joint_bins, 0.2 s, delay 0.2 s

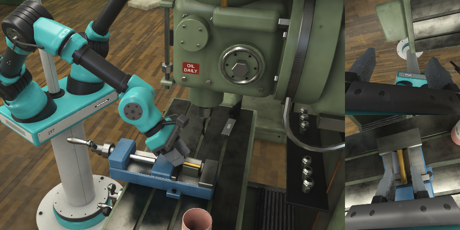R joints -9 44 85 -36 16 -164, 833 -166 95, 64 21 -74, 32 -95 0, 31. L joints -10 30 75 -20 79 15, 665 283 237, 0 0 -100, 0 -100 0, 94. Camera 1250 -742 726, -50 65 -57, 79 61 0

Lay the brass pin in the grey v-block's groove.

131 113 143 115 126 144 84 128 128 128 128 128 128 255
